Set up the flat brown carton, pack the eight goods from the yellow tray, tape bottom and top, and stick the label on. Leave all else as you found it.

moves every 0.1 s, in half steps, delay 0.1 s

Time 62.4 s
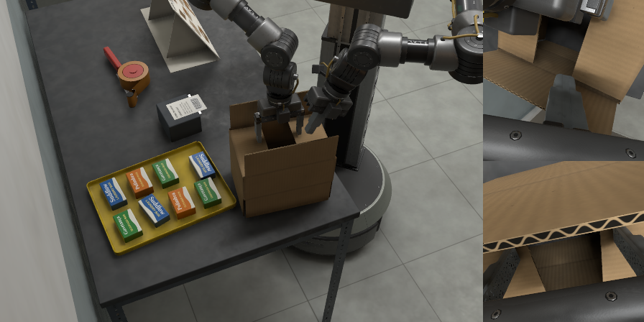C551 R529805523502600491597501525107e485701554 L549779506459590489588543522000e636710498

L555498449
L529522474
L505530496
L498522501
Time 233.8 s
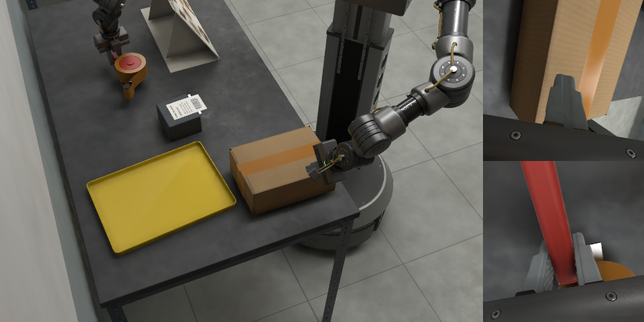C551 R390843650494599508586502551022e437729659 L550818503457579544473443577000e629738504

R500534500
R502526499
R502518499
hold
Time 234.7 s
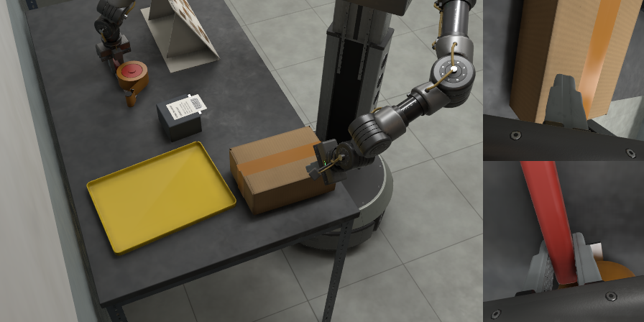C551 R390851650494600507586501551022e439736655 L550818503457579544473443577000e629738504

hold
hold
hold
hold
R500500500
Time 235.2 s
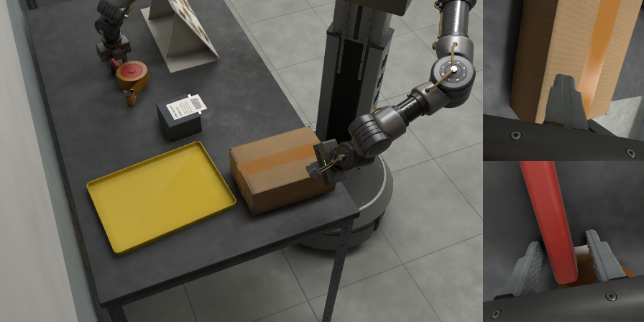C551 R390851650494600507586501551050e439736655 L550818503457579544473442577000e629738504

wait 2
R500474500 L499494503499492498500
R502444499500504500495 L495486504499482498510e535500497
R508410493498516501500 L492482512499470498507e552508497
R523396481494534500490 L488480520499460498510
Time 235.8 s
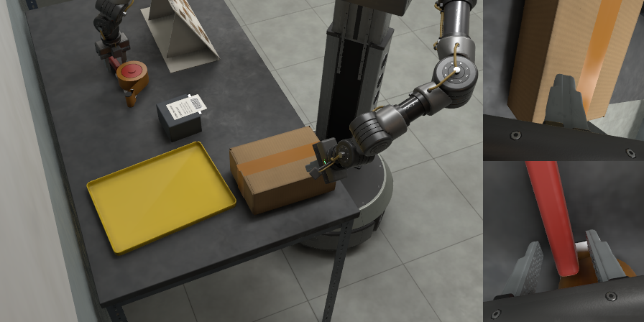C551 R390844650494600507587502550050e437727660 L549816504455580540467443575000e634738503

R551406455492556501500 L484482532500452500500
R577426427489574500500 L478480538501444502500
R597448407491580499500 L474486544502440506500
R603458400491576499495 L472488545503440507505
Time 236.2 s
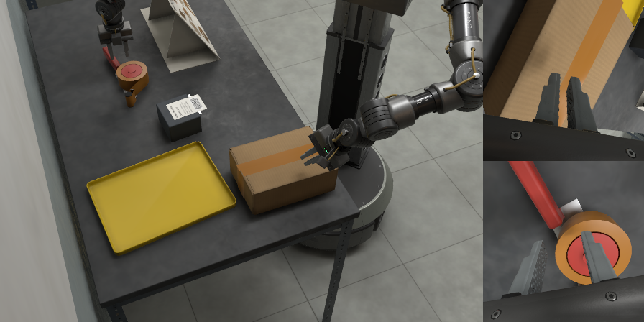C551 R400827640495600503599505513040e437717671 L546813510444580523444443560010e645746505

R605468395490572497500 L471494548505440509500
R606472397492568497495 L471496548507442512505e513550527
R607476399492566497500 L471502552506442515500
R608478398492566497500 L473506551506442517500
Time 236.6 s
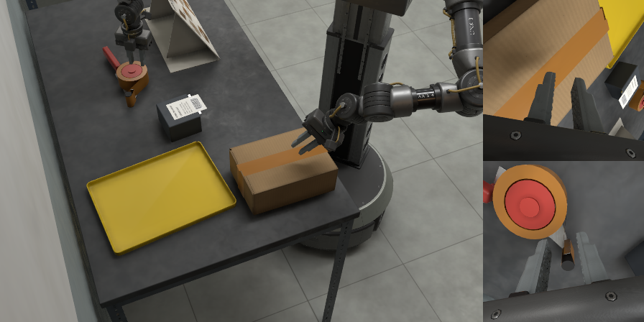C551 R420821620496600499594503466030e436716667 L540811519434576502429438532020e648756510

R608480398492566495500 L475508551508444521500
R606482397493564494495e495506420 L476510548509446524505
R605484399493562494500e497504409 L477514545510448526500e504590576
R603484400493560494500 L478518543510450526505e500594590
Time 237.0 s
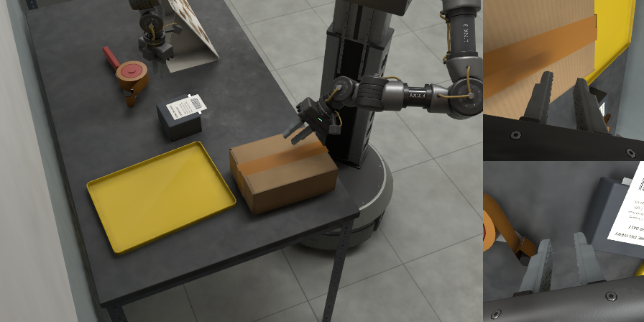C551 R441817600498600495571498430025e435717653 L535813529428567480432427501025e648772522

R605484399493560494500 L483522534508454525500
R605484399493560494500 L489524526505460524500
R608486398495562493500 L493522516503468520500
R607488399495562491495 L498518505502476516500
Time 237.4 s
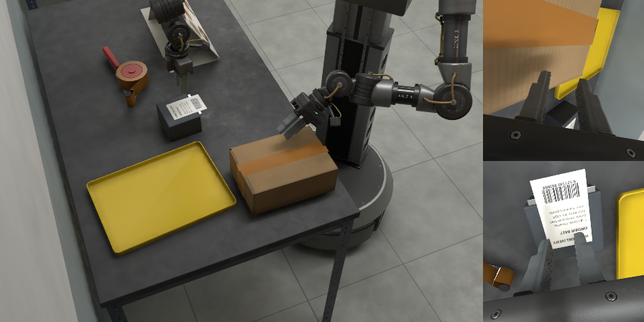C551 R461814580498600491537493408025e438720632 L532817536427557463447418478030e646786538

R607488394495562491500 L498510501500486511500
R606488397495562491500e547510383 L499506498
R610486395494562490500e557506381
R608486396494564490495
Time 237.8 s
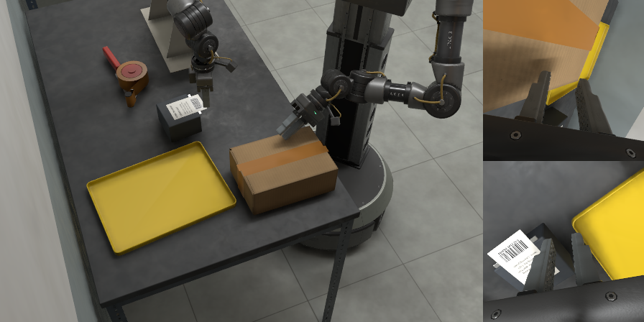C551 R481812560500599488497488401020e447722609 L532819536427553457454415473030e645789542

R608488398496564489500e573498388
R608488398496564489495e580492392
R608486396496566489500e591498396
R608488396495568487500e595506407
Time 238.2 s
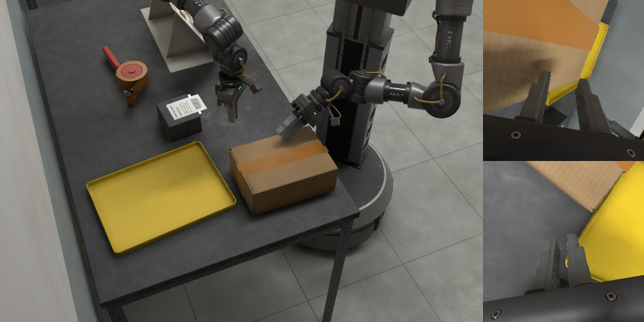C551 R502810540501599485455487412010e462722588 L532819536427553457454415473030e645789542

R607490399494570485500
R607490399494572485500
R602490403494576483500
R594490410494576483490
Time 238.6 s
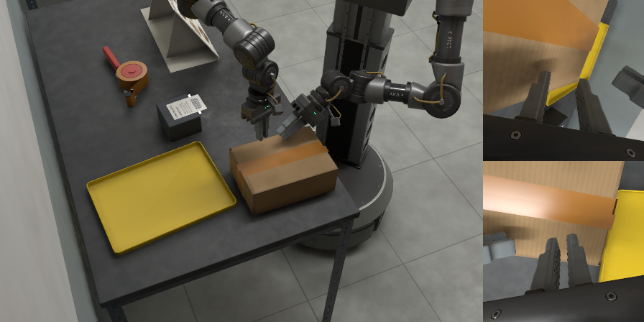C551 R520808522502598481422490438010e477724576 L532819536427553457454415473030e645789542

R570492432494568483500
R544494457497554486500
R515498483497532493500
hold
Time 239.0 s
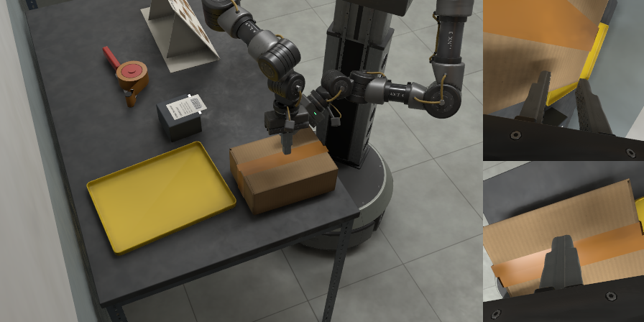C551 R535806508503597477402498478000e492727568 L532819536427553457454415473030e645789542

R498500501
R499500498499500498500
hold
R500500500
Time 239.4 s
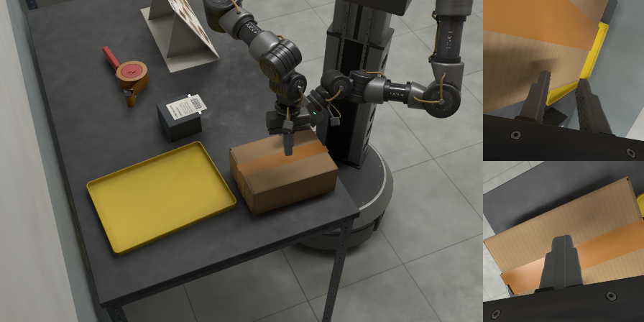C551 R535806508503597476401500484000e493728568 L532819536427553457454415473030e645789542

hold
hold
hold
hold
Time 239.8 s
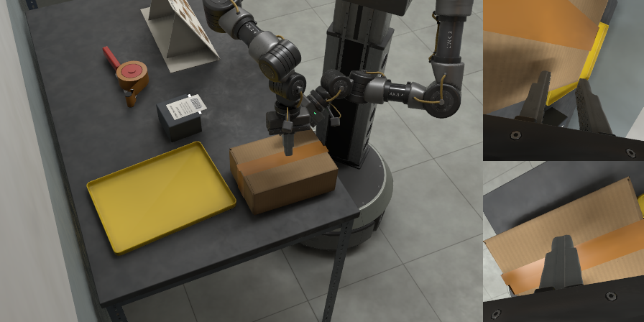C551 R535806508504597476401500484000e493728568 L532819536427553457454415473030e645789542

B500500494
B500500482
R496500501 B500500466
B500500453
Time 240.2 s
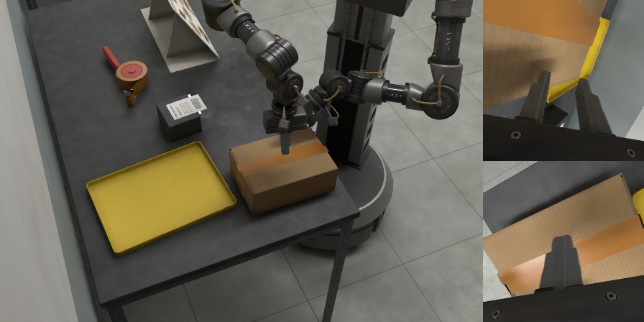C551 R529806510502597476401500489000e489728573 L527819539425553460453415475030e641789540

L495500504 B500500441
R497500503 B500500433
B500500425
B500500423
